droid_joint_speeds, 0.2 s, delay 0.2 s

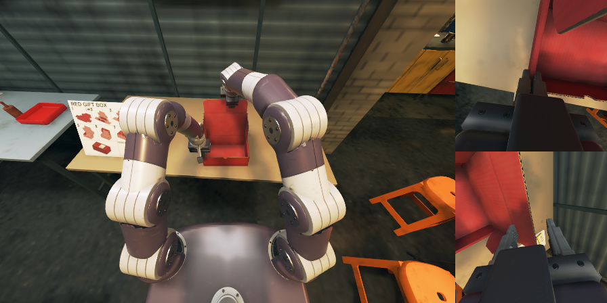R joints -22 26 7 72 -24 39 -55, 631 -19 314, 66 -1 -75, 75 1 66, 55. L joints -9 28 11 105 -5 23 13, 495 127 81, 22 0 -98, 0 -100 0, 9. Torso joints 637. Base. Head 0 51. Camera 20 1 706, 62 0 -78, 0 -100 0

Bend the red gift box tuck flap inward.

[0.01, 0.02, 0.00, -0.02, 0.01, 0.00, -0.01, 0.42, 0.00, 0.01, 0.00, -0.01, 0.00, 0.00, 0.00, 1.00, 0.000, 0.000, 0.000, 0.00, 0.00, 0.00]
